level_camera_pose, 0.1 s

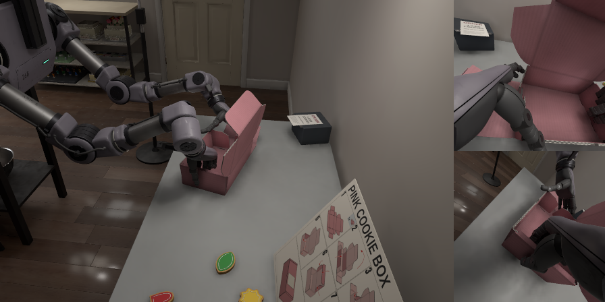R -73 673 851, 3 99 -10, 28 9 96, 11, tips 15 29 125, 21 55 124, 5 56 123, -12 43 53, -28 41 51. L 9 651 1040, -18 65 -74, -98 -17 10, 96, tips 12 37 107, 29 -132 105, 5 -133 105, -19 -133 102, -45 -125 81. Base. Camera 1506, 1 56 83, 100 -2 0
R482668463503599490528509596011t500500500i500500500m500500500r500500500l500500500 L502663510482565426402483510096t500500500i500500500m500500500r500500500l500500500 B500500500

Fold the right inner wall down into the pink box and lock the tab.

R479676463497600497528504596000t501514496i500499500r500500504 L501666511483565426402486511096t495498501l500499500
